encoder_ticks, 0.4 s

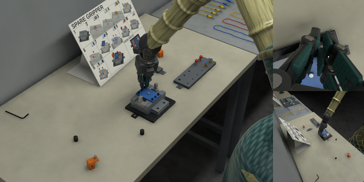R joints 140 9 -1 106 -37 -22 57, 787 -332 86, 26 -15 -95, -52 -85 0, 8. Torso joints 612. Base. Camera -110 747 1164, 51 -59 -63, -75 -66 0
3645,2150,2038,3252,1623,1796,2702,8,612,0,0,2048

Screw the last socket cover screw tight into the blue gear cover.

3645,2151,2038,3252,1624,1796,2700,20,612,0,0,2048
